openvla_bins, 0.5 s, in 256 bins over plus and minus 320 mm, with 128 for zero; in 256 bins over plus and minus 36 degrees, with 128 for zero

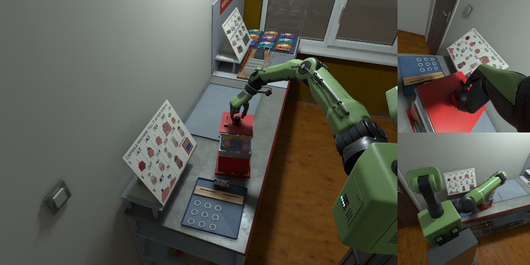R 191 -73 1369, 2 74 67, -94 24 -24, 18, tips 14 25 124, 15 73 126, 7 44 70, -10 41 62. Base. Camera 1210, -2 -74 -67

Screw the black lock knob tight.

128 128 128 128 128 128 9 122 133 128 134 123 128 128 128 128 128 128 128 128 128 128
